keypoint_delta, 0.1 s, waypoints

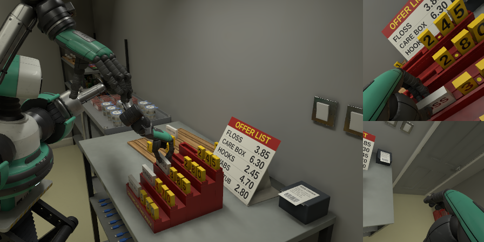R -174 161 621, 0 100 0, 99 0 -11, 96, tips 15 -12 123, 21 106 124, 4 106 125, -13 107 122, -28 104 102. L -74 514 1014, -1 100 9, -87 4 -48, 9, tips 15 -34 124, 24 -58 125, 6 -58 125, -10 -42 56, -22 -42 51. Base. Camera 660, 0 34 94, 100 1 0

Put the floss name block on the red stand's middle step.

R500500500499500500499500500 L495507509515501492499501483t502485496i498507498m500506497r500500500l501502501 B500500500
